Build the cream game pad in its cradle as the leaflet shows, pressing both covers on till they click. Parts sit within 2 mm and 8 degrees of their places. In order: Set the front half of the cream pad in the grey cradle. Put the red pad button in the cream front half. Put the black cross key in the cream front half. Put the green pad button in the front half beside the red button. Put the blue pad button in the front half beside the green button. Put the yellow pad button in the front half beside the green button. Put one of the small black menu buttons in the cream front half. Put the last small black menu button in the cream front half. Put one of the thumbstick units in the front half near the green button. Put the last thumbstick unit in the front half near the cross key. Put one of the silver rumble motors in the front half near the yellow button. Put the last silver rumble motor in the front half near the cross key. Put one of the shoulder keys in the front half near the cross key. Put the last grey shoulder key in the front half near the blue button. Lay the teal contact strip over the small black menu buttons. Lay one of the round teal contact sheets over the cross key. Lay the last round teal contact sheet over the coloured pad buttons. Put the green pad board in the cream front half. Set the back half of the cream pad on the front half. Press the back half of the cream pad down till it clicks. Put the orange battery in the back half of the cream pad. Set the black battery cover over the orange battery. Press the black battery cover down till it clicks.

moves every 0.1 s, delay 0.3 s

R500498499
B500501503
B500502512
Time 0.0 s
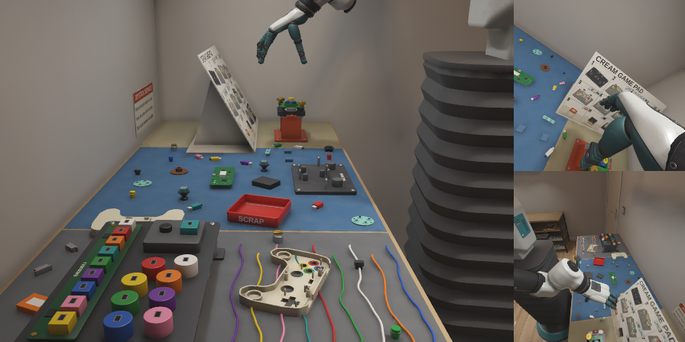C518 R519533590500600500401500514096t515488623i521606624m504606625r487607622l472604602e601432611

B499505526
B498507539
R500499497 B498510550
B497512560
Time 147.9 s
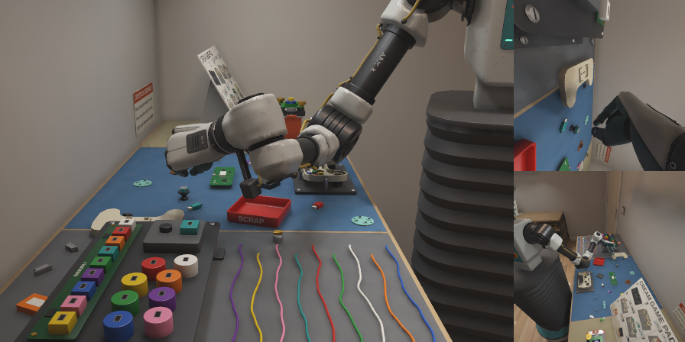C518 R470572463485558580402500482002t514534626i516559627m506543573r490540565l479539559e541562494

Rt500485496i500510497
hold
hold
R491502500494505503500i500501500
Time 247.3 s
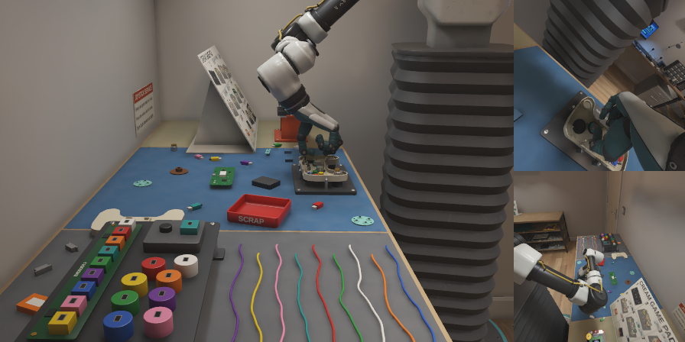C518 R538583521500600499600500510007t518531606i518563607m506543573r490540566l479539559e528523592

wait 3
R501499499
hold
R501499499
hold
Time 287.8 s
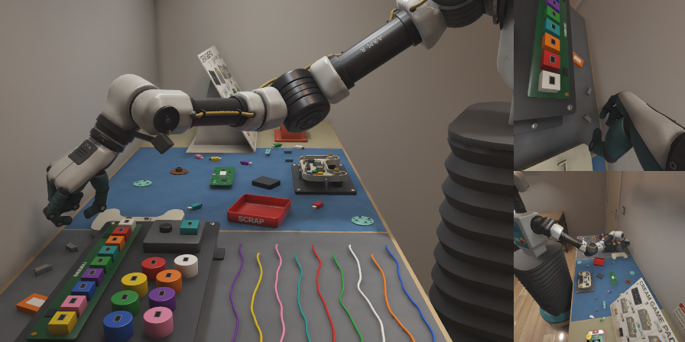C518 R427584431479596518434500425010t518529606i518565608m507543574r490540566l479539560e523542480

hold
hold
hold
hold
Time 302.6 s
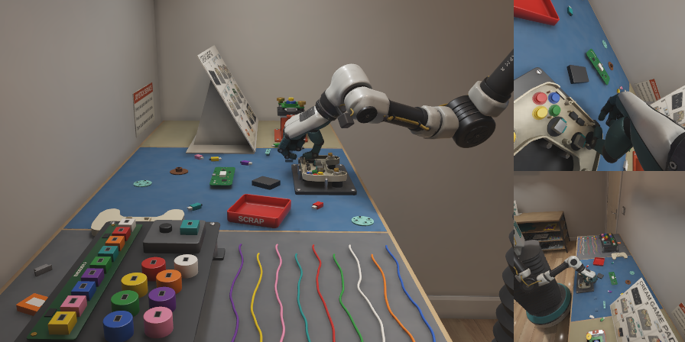C518 R527585529501593536400500504004t517533607i519560608m506544574r490541566l478539559e626563528

R486489530496526511500
R488495527495529512500
R489497525494530512500
R490498523493530511500
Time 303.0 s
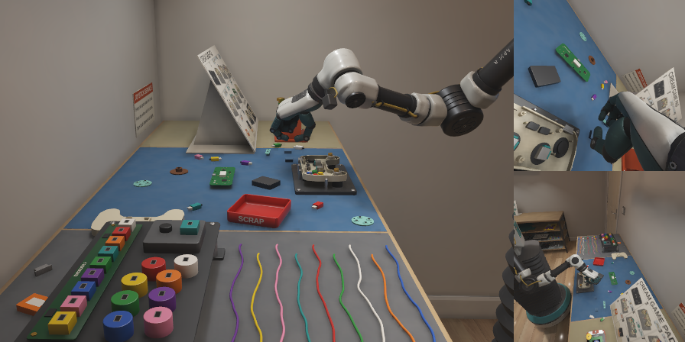C518 R522577539501594534403493522004t517533607i519560608m507544574r490541566l478539559e621557534

R490497523492529511500
R490498523490529511500
R491498523489529511500
R491498524488528511500
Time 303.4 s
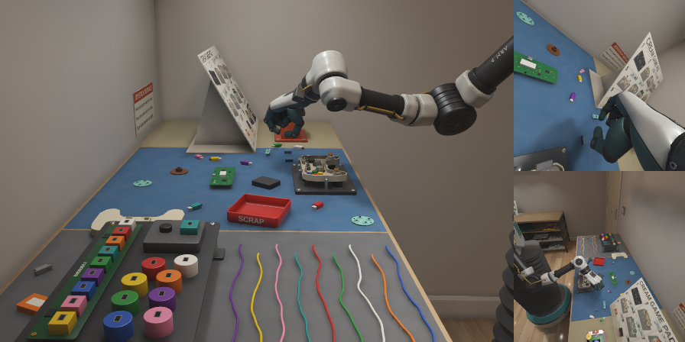C518 R517576549498597525421483559004t517533607i519560608m507544574r490541566l478539559e616556532

R490498525487528511500
R489500528486527511500
R489502528485525510500
R489506528488520507500
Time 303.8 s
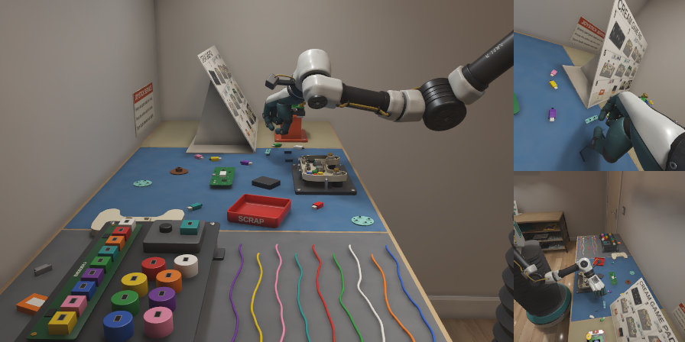C518 R513577558491599512452485586004t517533607i519560608m507544574r490541566l478539559e609553530

R490509524492513505500
R494511515
R498509507499502501500
R501506501
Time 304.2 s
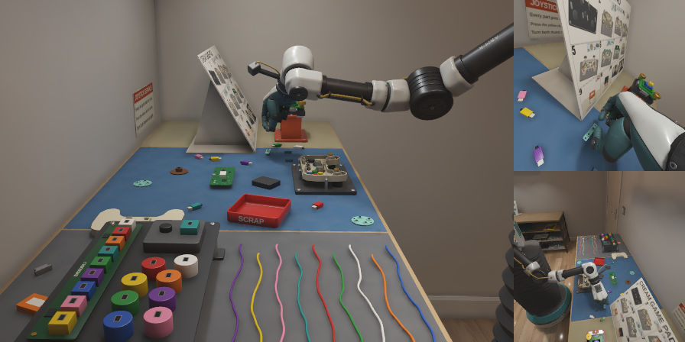C518 R508579569481598498482498598004t517533607i519560608m507544574r490541566l478539559e602546531

R501503499
hold
hold
R502498500
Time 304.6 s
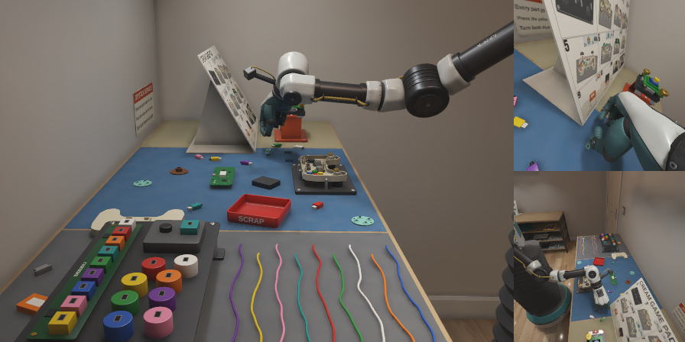C518 R506583571480598497485500599004t517533607i519560608m507544574r490541566l478539559e599545529

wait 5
R502497499
hold
hold
R502498500
hold
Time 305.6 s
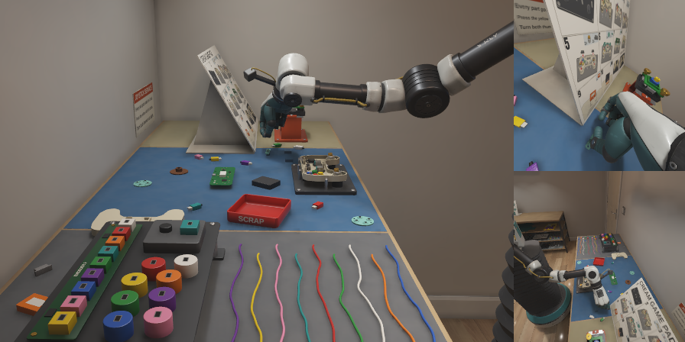C518 R506583572480598497485500599004t517533607i519560608m507544574r490541566l478539559e599545529

B502501502
B506502507
B514505515
B522508524
B529512531
B535514538
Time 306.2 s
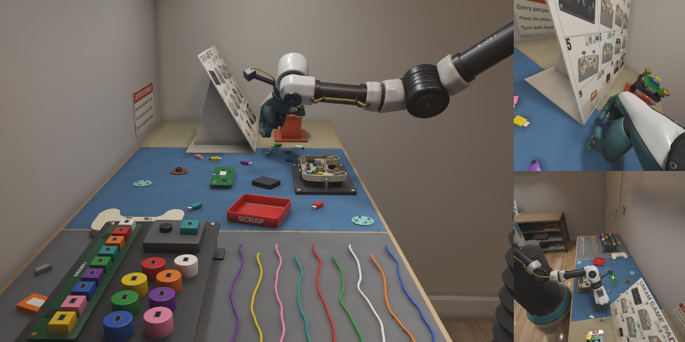C518 R505583570480598497484500599004t517533607i519560608m507544574r490541566l478539559e598545528

B539516544
B544518549
B547520552
B550521555
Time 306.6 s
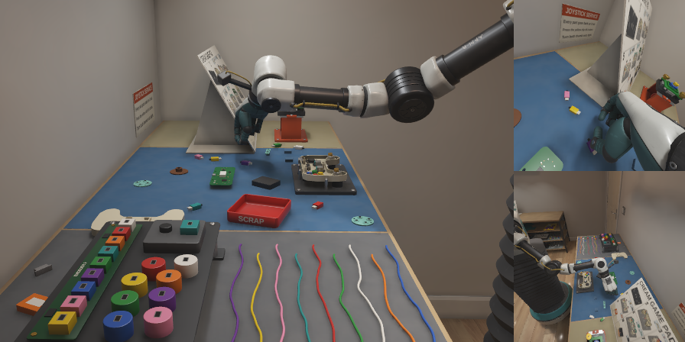C518 R487583548480598495476500597004t517533607i519560608m507544574r490541566l478539559e583545514

B550521556
B551522557
B550521556
B546520552
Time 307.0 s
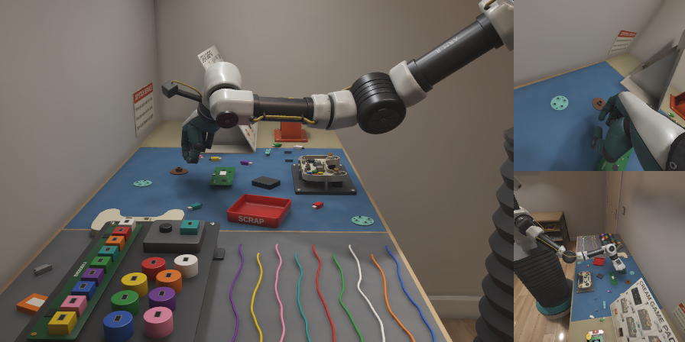C518 R463583512481598493464500593004t517533607i519560608m507544574r490541566l478539559e560545487

B543518548
B539516543
B533513537
B527511530
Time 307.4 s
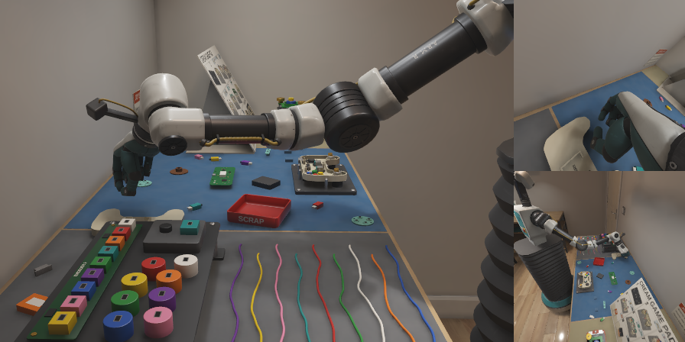C518 R437583456483598490448500585004t517533607i519560608m507544574r490541566l478539559e539545453

B520508522
B512504514
B505502506
hold
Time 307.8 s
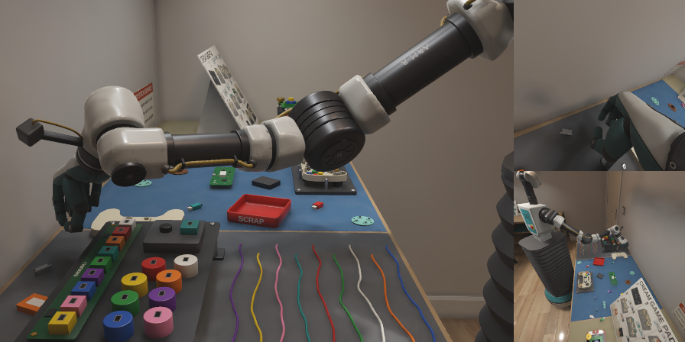C518 R426583420484598488439500579004t517533607i519560608m507544574r490541566l478539559e528545429

hold
hold
hold
R502505497
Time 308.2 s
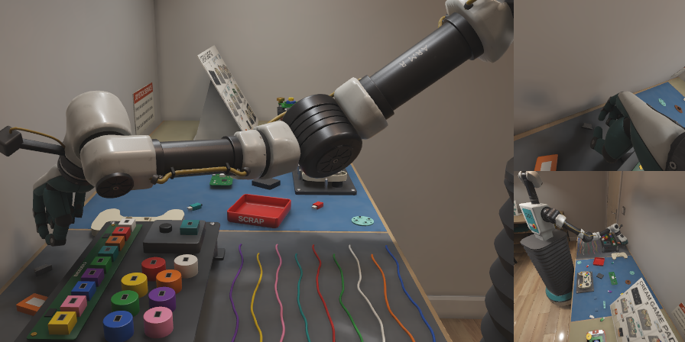C518 R424583412484598487437500578004t517533607i519560608m507544574r490541566l478539559e526545423

R503511496
R504516496
R504515496t500499500i499502500
R503513497
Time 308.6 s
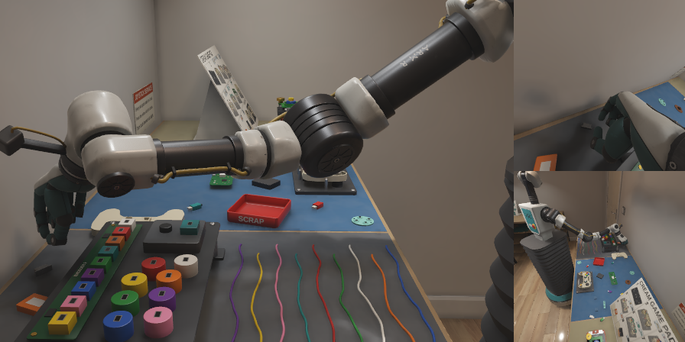C518 R425584411484598487437500577004t517533607i519560608m507544574r490541566l478539559e526545422

R502509499
R501503500t500499500
R502500500
R502499500
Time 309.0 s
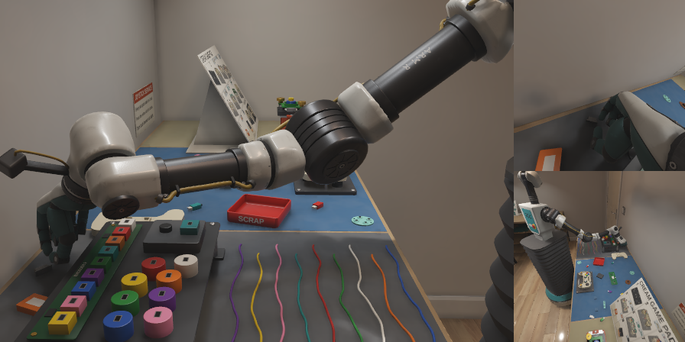C518 R425590410484598487437500577006t517532607i518562608m507544574r490541566l478539559e528547420

hold
hold
hold
R497497501502500503500
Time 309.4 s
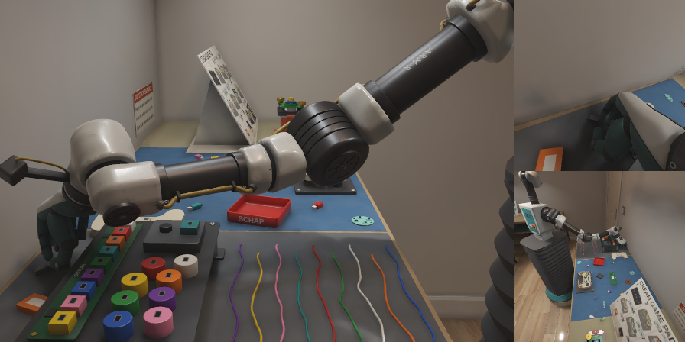C518 R425592410484598487437500578007t517532607i518562608m507544574r490541566l478539559e528547419

R493497501504500505500
R492498501505500505500
R494498500504500504500
R497498501
R498497501
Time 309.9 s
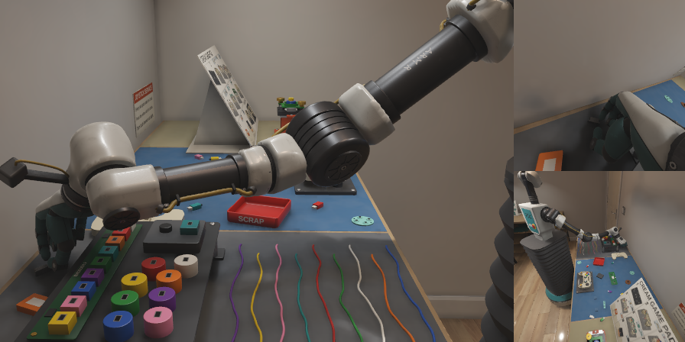C518 R424592410481598490437496578007t517532607i518562608m507544574r490541566l478539559e528547418

hold
hold
hold
R501502500501501500500
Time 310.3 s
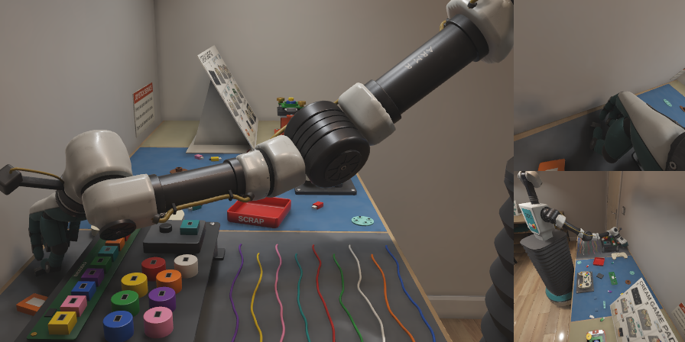C518 R421592411478597493437491577007t517532607i518562608m507544574r490541566l478539559e527546416

R500505501501502500500
R500506500
R501504500500501501500
R502502500
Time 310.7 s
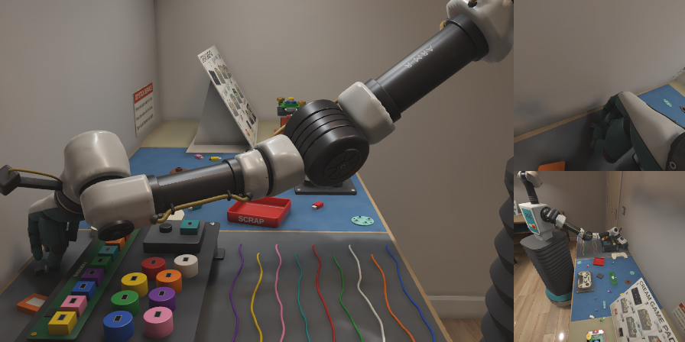C518 R421592411478597494437491578007t517532607i518562608m507544574r490541566l478539559e527546415

Rt500505500i501495500
R502499501
Ri500495500
R502498500i500495500
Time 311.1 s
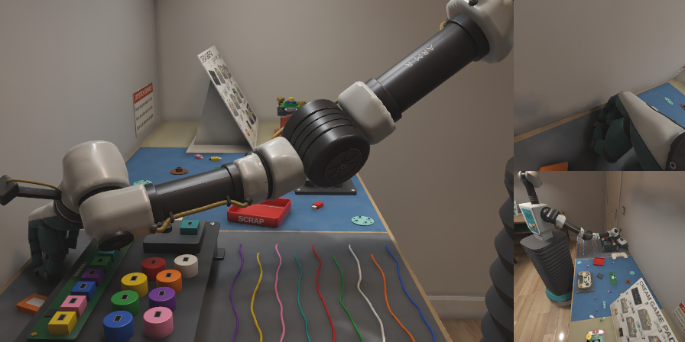C518 R421595411478597494439491579007t517532607i518562608m507544574r490541566l478539559e526545413

Rt500498499i500498499m500500499
Rm500500498r500500498l501500499
Rt500501499i500498499m500500497r500500497l501500498
Rm500500497
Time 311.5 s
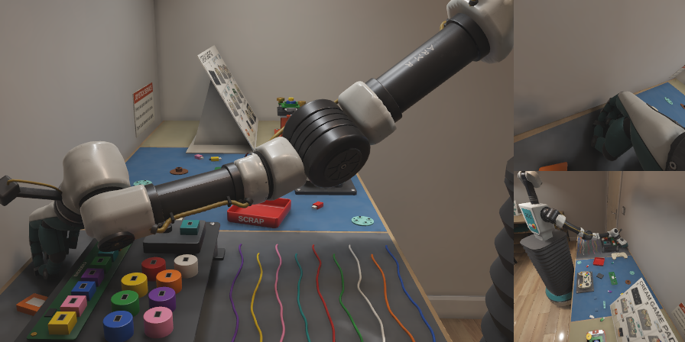C518 R421595411477597494439490579000t517535607i518557609m507544574r490541566l478539559e526545413

R502496500r500500498l500501498
Rt500502499
R502496501
R502495501t500502499m500500499
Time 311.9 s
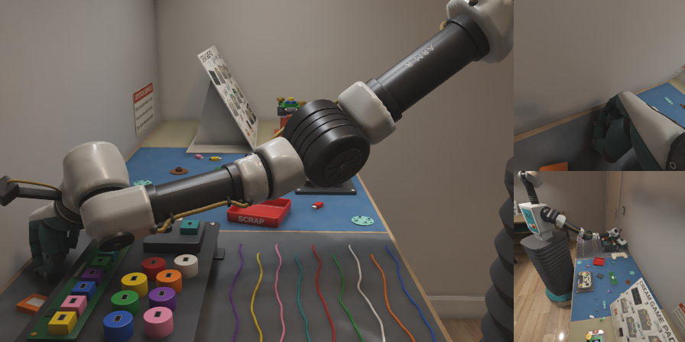C518 R421595411478597494439490579001t517534606i519556608m507544571r491540563l479539557e526545413

R502491500
R501483500
R502473500
R504459499500499500500
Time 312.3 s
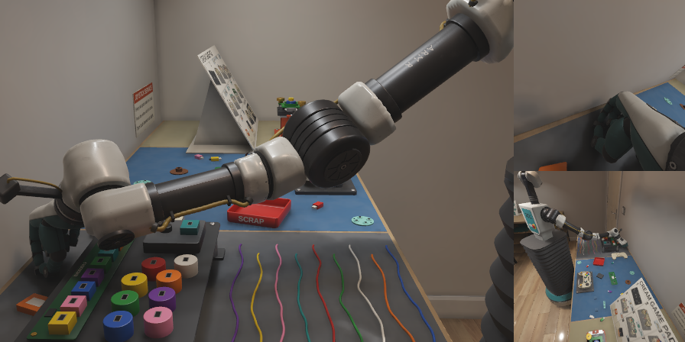C518 R421595411478597494439490579000t517535606i518556608m507544570r491540562l479540556e526545413

R508449495500497499500
R516448489500491499500
R526456481500484499500
R537471473501477499500
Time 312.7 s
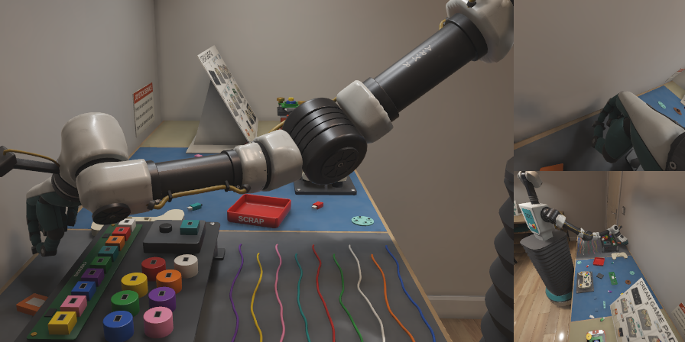C518 R421584410477597494438490578000t517535606i518556608m507544570r491540562l479540556e526545416

R543483468501472498500
R548493464501467498500
R547497464500465498500
R547499464500464497500
